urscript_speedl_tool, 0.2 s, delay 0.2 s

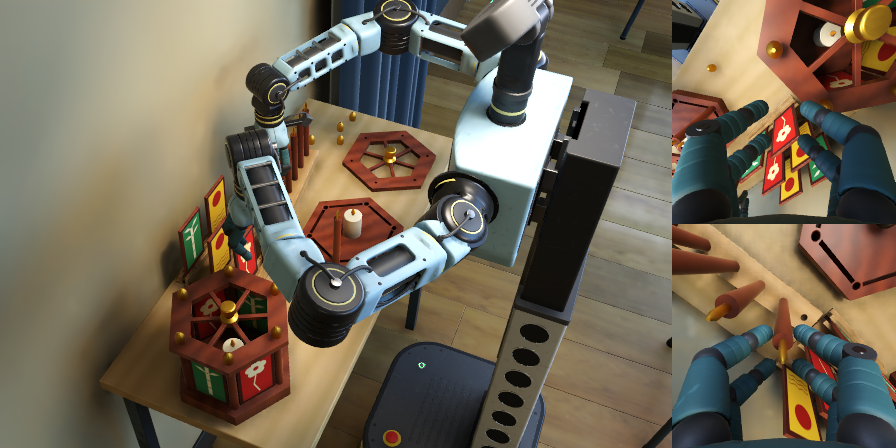R -113 1138 1234, 0 100 0, 35 0 -94, 17, tips 19 -17 130, 19 16 130, -19 16 130, -19 -16 130. L -119 1039 925, 0 100 0, -93 0 -36, 27, tips 18 22 131, 19 -22 131, -19 -22 131, -19 22 131. Base. Camera 1285, 2 73 68, 100 -2 0

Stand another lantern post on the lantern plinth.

speedl(in_tool([0.000, 0.000, 0.000, 0.00, 0.00, 0.00]), a=5) # right
rq_move(255) # right
set_thumb([0.000, 0.007, -0.011]) # right
set_index([0.000, -0.019, -0.016]) # right
set_middle([0.000, -0.019, -0.017]) # right
set_ring([0.000, 0.018, -0.017]) # right
speedl(in_tool([0.000, 0.000, 0.000, 0.00, 0.00, 0.00]), a=5) # left
rq_move(191) # left
set_thumb([0.000, 0.000, 0.000]) # left
set_index([0.000, 0.000, 0.000]) # left
set_middle([0.000, 0.000, 0.000]) # left
set_ring([0.000, 0.000, 0.000]) # left
set_base([0.000, 0.000, 0.00])
